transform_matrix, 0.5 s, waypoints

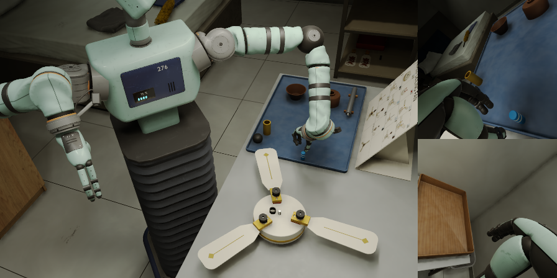R 471 -239 1337, 0 0 -100, 100 0 0, 81, tips 13 -10 103, 18 89 104, 3 90 105. L 208 471 891, 0 0 -100, 100 4 0, 32, tips 13 -17 105, 17 -62 105, 4 -62 105. Base. Camera 1104 -167 1938, -71 22 -67, 38 92 -10
right matrix: 0.001 1.000 0.003 0.471 1.000 -0.001 -0.001 -0.239 -0.001 0.003 -1.000 1.337; gripper: 0.081; thumb: 0.013 -0.010 0.103; index: 0.018 0.089 0.104; middle: 0.003 0.090 0.105
left matrix: -0.040 0.999 -0.001 0.208 0.999 0.040 -0.003 0.471 -0.003 -0.001 -1.000 0.891; gripper: 0.032; thumb: 0.013 -0.017 0.105; index: 0.017 -0.062 0.105; middle: 0.004 -0.062 0.105
base: 0.000 0.000 0.000

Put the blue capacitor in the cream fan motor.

right matrix: 0.001 1.000 0.003 0.471 1.000 -0.001 0.000 -0.239 0.000 0.003 -1.000 1.336
left matrix: -0.048 0.999 -0.001 0.198 0.999 0.048 -0.005 0.485 -0.005 -0.001 -1.000 0.871
